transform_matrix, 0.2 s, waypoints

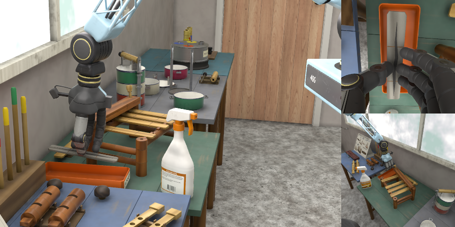R 765 -156 115, 9 -6 -99, -26 -96 4, 3, tips 0 -20 175, 30 11 178, 0 6 174, -30 11 179. Camera 699 1229 654, -12 -94 -31, -99 11 3
matrix: 0.960 -0.263 0.094 0.765 -0.258 -0.964 -0.062 -0.156 0.107 0.036 -0.994 0.115; gripper: 0.003; thumb: 0.000 -0.020 0.175; index: 0.030 0.011 0.178; middle: 0.000 0.006 0.174; ring: -0.030 0.011 0.179

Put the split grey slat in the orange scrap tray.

matrix: 0.972 -0.235 0.002 0.767 -0.235 -0.972 -0.003 -0.161 0.003 0.003 -1.000 0.084; gripper: 0.000; thumb: 0.000 -0.003 0.168; index: 0.030 0.001 0.173; ring: -0.030 -0.001 0.174
